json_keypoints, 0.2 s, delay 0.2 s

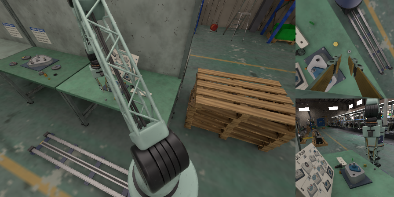R 695 -490 122, 0 -1 -100, 63 77 0, 31. Base. Camera 11 135 859, 27 -64 -72, -92 -38 0
{"arm": {"points": [694.9, -488.8, 241.9, 679.0, -509.6, 122.0, 711.5, -470.0, 121.8]}, "base": [0.0, 0.0, 0.000]}

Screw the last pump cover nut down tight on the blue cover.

{"arm": {"points": [699.1, -461.6, 197.3, 692.7, -487.0, 77.4, 705.4, -437.4, 77.2]}}
